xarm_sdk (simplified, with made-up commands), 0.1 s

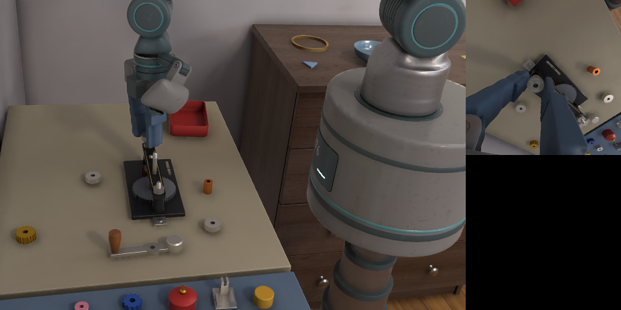R 511 10 73, -4 5 -100, -58 82 6, 27. Base. Camera 523 991 652, -15 -84 -52, -99 11 10
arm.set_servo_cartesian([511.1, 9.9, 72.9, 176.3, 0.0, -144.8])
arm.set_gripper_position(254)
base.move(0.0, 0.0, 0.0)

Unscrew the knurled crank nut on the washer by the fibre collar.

arm.set_servo_cartesian([506.8, 5.1, 73.8, 176.2, 0.0, -116.2])
arm.set_gripper_position(180)
